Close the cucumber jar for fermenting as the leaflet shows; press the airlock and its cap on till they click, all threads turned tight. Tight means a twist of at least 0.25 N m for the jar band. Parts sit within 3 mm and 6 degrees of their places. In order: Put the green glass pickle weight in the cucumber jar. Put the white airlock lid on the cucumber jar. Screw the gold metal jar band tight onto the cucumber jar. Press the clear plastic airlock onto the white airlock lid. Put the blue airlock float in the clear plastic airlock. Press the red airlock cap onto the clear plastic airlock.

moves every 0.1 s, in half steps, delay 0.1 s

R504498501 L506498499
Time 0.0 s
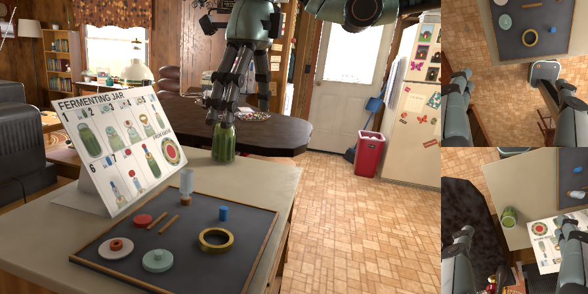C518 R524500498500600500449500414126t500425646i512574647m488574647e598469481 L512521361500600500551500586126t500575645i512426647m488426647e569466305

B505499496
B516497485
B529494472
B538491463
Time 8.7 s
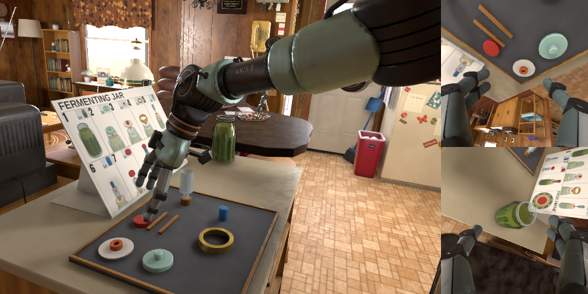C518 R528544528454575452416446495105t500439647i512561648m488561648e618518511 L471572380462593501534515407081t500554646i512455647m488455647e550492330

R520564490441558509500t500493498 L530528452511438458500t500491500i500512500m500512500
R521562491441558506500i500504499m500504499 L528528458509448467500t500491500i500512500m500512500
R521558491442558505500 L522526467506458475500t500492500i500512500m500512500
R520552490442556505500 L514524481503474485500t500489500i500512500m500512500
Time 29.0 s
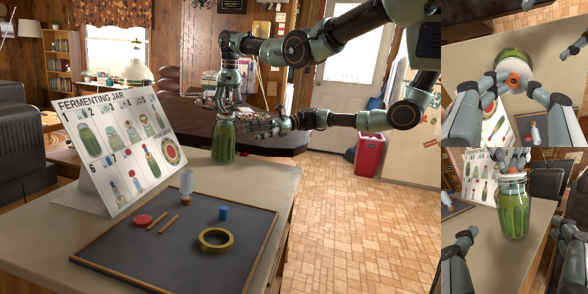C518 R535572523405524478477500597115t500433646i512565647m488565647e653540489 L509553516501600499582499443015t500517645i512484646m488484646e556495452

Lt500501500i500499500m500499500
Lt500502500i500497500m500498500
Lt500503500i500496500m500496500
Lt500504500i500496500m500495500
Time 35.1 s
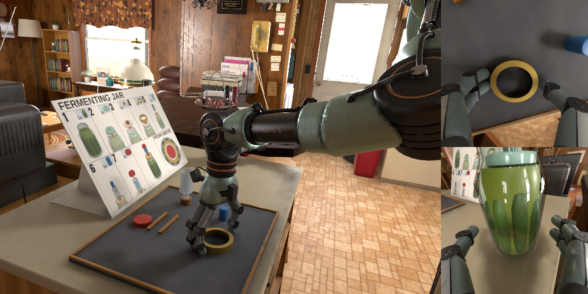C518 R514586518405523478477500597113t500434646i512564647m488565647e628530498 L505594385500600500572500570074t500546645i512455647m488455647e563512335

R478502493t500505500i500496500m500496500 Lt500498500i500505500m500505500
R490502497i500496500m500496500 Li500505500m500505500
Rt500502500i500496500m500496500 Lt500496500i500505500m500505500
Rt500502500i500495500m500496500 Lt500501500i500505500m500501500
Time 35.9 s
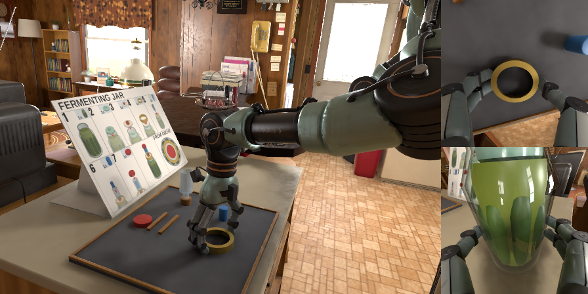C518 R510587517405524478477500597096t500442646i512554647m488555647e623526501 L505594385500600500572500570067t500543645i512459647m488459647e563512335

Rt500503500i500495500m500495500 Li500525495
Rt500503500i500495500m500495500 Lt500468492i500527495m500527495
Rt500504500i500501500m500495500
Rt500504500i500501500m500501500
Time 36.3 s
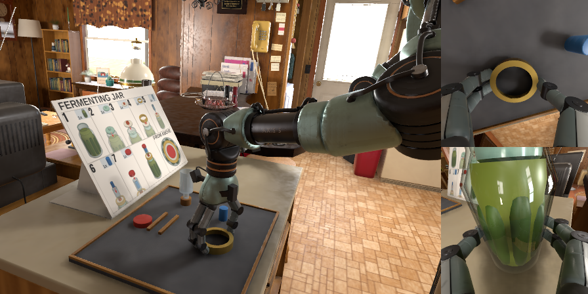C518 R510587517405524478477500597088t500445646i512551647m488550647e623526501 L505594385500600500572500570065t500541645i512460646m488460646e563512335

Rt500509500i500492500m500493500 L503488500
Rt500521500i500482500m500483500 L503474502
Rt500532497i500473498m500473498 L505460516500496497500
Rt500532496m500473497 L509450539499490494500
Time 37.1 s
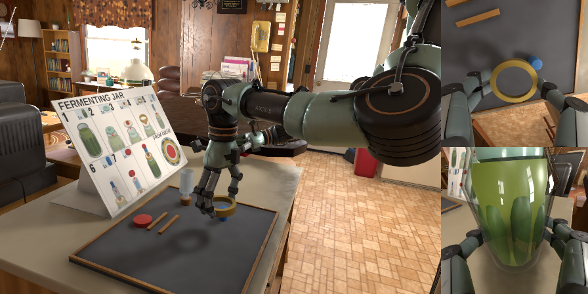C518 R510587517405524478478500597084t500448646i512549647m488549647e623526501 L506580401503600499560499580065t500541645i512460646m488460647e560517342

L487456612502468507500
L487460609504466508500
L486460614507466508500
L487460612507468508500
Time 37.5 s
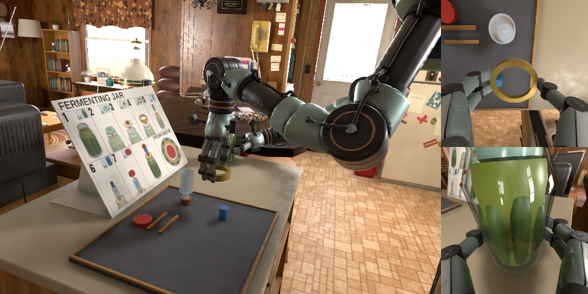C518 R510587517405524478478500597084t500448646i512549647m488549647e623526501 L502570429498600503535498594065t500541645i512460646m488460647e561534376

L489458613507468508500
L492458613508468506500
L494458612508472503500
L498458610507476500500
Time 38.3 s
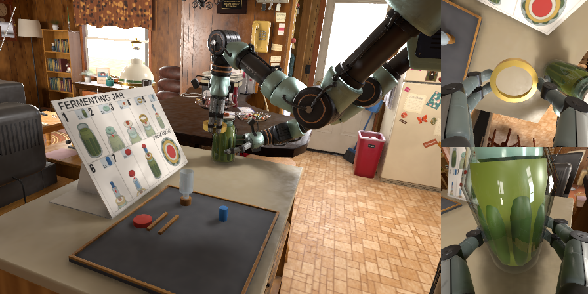C518 R510587517405524478478500597084t500448645i512549647m488549647e623526501 L500553475496600509498491600065t500541645i512460646m488460647e560528421

L517460612498482489500
L521462614495480489500
L524474607493476492500
L526486596492472497500
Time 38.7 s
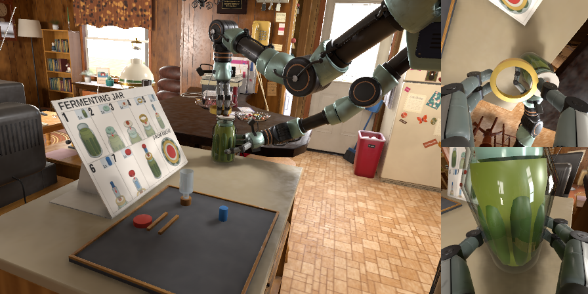C518 R510587517405524478478500597084t500448645i512549647m488549647e623526500 L504545500503600506483495598065t500541645i512460646m488460647e557512441

L523498574493474502500
L518502553494478505500
L512506531496486505500
L508504516499492504500
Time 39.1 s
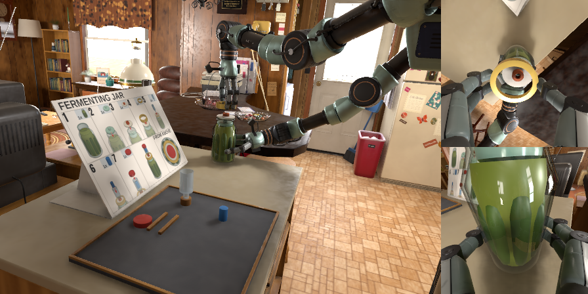C518 R510587517405524478478500597084t500448645i512549647m488549647e623526500 L508545515501600500466501594065t500541645i512460646m488460647e556496451

L505502506
hold
hold
hold
hold
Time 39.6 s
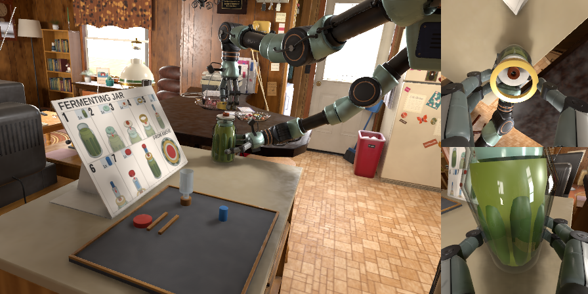C518 R510587517405524478478500597084t500448645i512549647m488549647e623526500 L509546517500600500463500593065t500541645i512460646m488460647e556494453

L502498497
L504500495
hold
L502498497
hold
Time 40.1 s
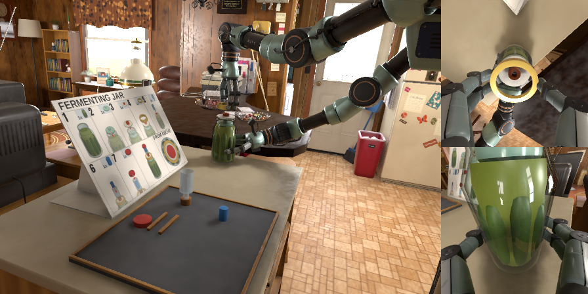C518 R510587517405524478478500597084t500448645i512549647m488549647e623526500 L509546516500600500463500593065t500541645i512460646m488460647e557495453

hold
L502508497499500502500
L502518497
L504526498497500500500
L503526500
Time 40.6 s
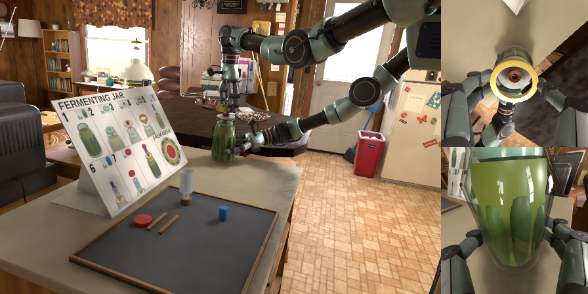C518 R510587517405524478478500597084t500448645i512549647m488549647e623526500 L509549516499600499463501593065t500541645i512460646m488460647e557495453

L503520500
L502516497
L502514497
L504512498
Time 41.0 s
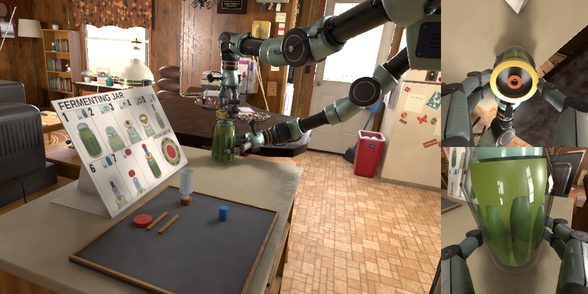C518 R510587517405524478478500597084t500448645i512549647m488549647e623526500 L509554516499600498463501593065t500541645i512460646m488460647e556495453

L504506498500510500500
L504502495500522500500
L504502495500542500500
L505502496500560500500
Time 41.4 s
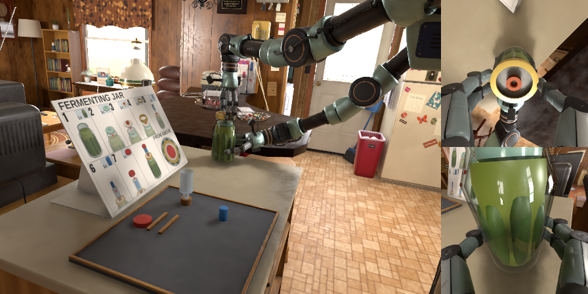C518 R510587517405524478478500597084t500448645i512549647m488549647e623526501 L509555517499600499474501597064t500542645i512460646m488460647e556495452

L505502496500582500500
L504502495500596500500
L504502495500602500500
L504502495500606500500
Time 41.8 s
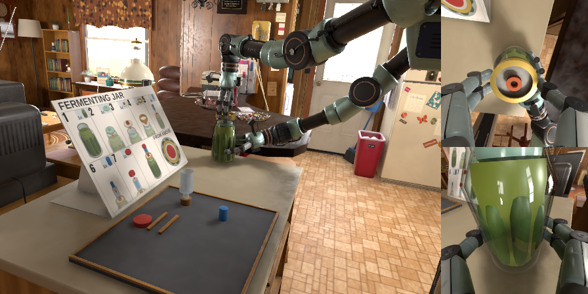C518 R510587517405524478477500597084t500448645i512549647m488549647e623526501 L509555517498600500536501593064t500542645i512460646m488460647e557496452

L504502495499604502500
L504504495499604502500
L502504497500604500500
L502502497500606500500
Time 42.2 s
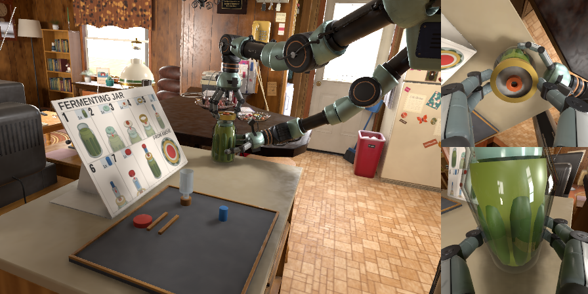C518 R510587517405524478478500597084t500448645i512549647m488549647e623526501 L509555516498600501591501541064t500541645i512460646m488460647e558498452

L502502497500604500500
L502502497499606502500
L502502497499606502500
L502502497500606500500
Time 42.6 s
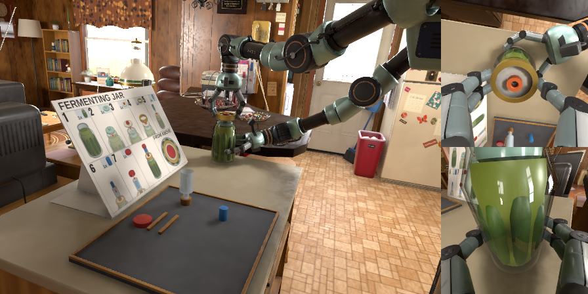C518 R510587517405524478477500597084t500448645i512549647m488549647e623526501 L509555516499600502594502466064t500541645i512460647m488460647e557498451

L502502497500606500500
L502502497499604502500
L502502497499608502500
L502502497500606500500
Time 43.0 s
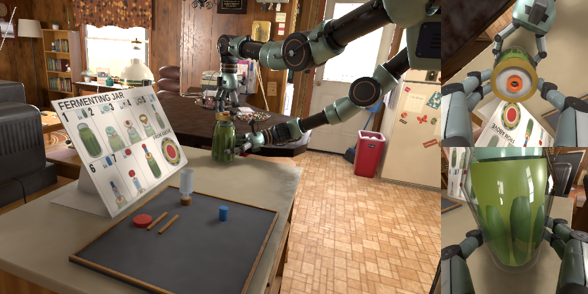C518 R510587517405524478478500597084t500448645i512549647m488549647e623526501 L509556516500600502542501409064t500541645i512460647m488460647e556497451

L502502497500604500500
L502502497500604500500
L504502498500608500500
L504502498500604500500
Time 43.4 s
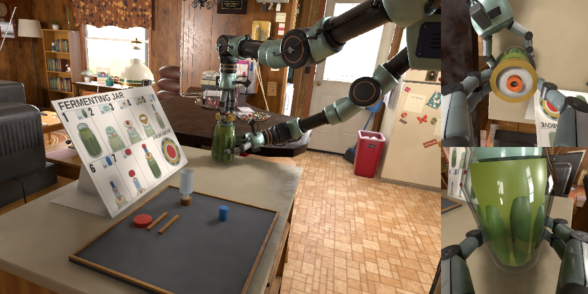C518 R510587517405524478478500597084t500448645i512549647m488549647e623526501 L508556516502600501466501406064t500541645i512460647m488460647e555495452

L504502498500604500500
L504502498500604500500
L504502498500604500500
L504502498500606500500
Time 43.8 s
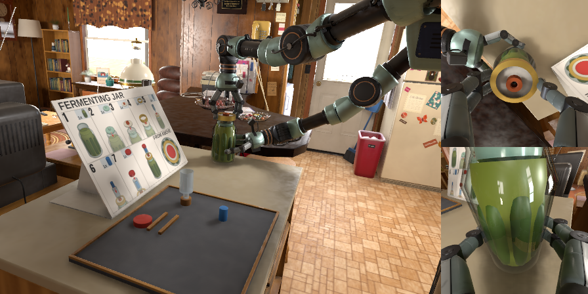C518 R510587517405524478478500597084t500448645i512549647m488549647e623526501 L508556517502600499410501456064t500541645i512460646m488460647e555493452

L504502498500606500500
L504502498500602500500
L505502496500590500500
L505502496500576500500t500476495i500520497m500520497
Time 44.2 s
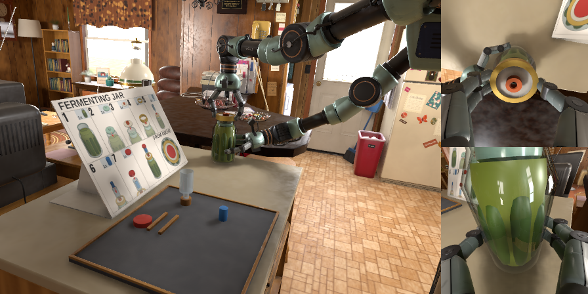C518 R510587517405524478478500597084t500448645i512549647m488549647e623526501 L508556517501600499405501530064t500541645i512460646m488460647e554492453

L505502496500550500500t500492499i500507499m500507499
L502502497500530500500t500501500i500499500m500499500
L502502497500516500500t500502500i500498500m500498500
Lt500503500i500497500m500497500
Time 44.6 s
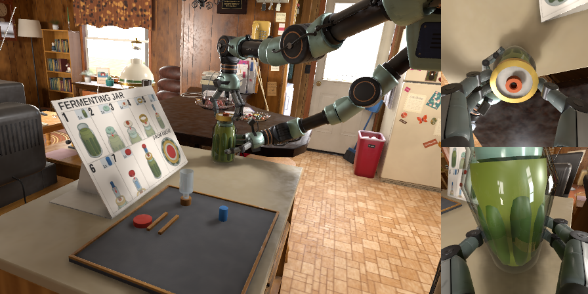C518 R510587517405524478478500597084t500448645i512549647m488549647e623526501 L508556517500600498420501560068t500543645i512458646m488458646e555493453

Lt500504500i500496500m500496500
Lt500505500i500494500m500494500
Li500496500m500496500
L504496498500492500500t500502500
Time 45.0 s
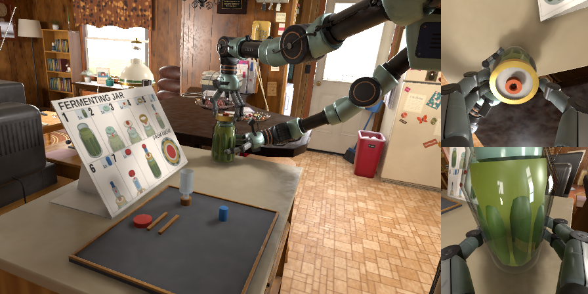C518 R510587517405524478478500597084t500448645i512549647m488549647e623526500 L508557517500600498420501561077t500548645i512453647m488453647e555493453

L504498498500482500500
L504498498500464500500
L504498495500442500500
L502496497500422500500
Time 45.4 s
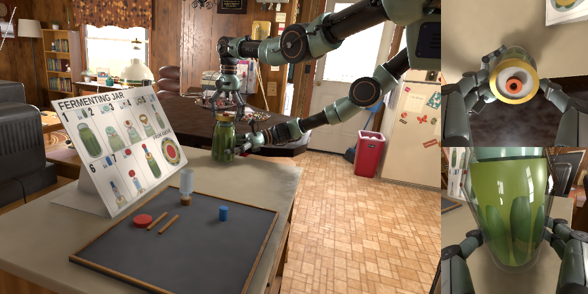C518 R510587517405524478477500597084t500448645i512549647m488549647e623526500 L509557517501600498407501537079t500549645i512453646m488453647e555493453

L502498497500408500500
L502496497500398500500
L504496495500396500500
L504498495500396500500
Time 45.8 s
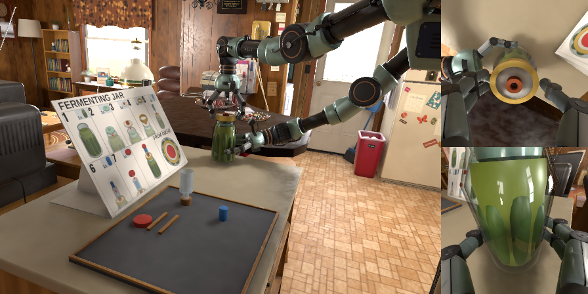C518 R510587517405524478477500597084t500448645i512549647m488549647e623526500 L508557517502600499403502474079t500549645i512453646m488453647e554493452

L502498497500396500500
L502498497500394500500
L502498497500394500500
L504498495500394500500
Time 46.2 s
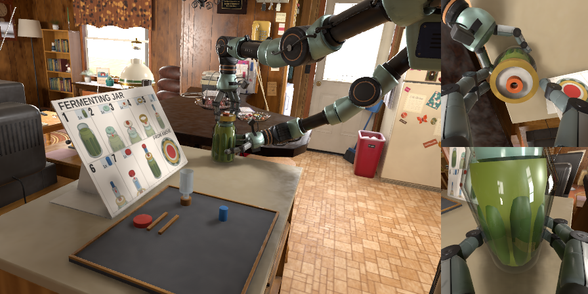C518 R510587517405524478477500597084t500448645i512549647m488549647e623526500 L509557516502600500450501413079t500549645i512453646m488452646e555494452

L502498497500396500500
L504498498500396500500
L504498498500398500500
L504498498500408500500
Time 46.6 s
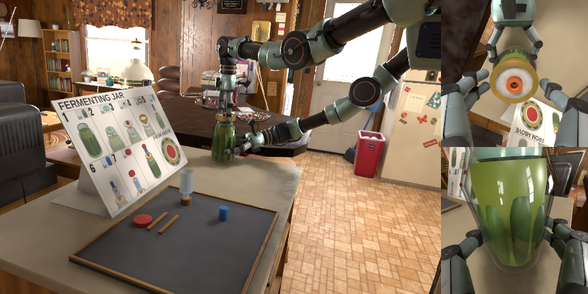C518 R510587517405524478477500597084t500448645i512549647m488549647e623526500 L508557516501600502526501403079t500549645i512453646m488452646e556496451

L504498498500424500500t500496500i500503500m500503500
L504498498500444500500t500494500i500505500m500505500
L504498498500464500500i500505500m500505500
L502498497500482500500t500496500i500505500m500505500
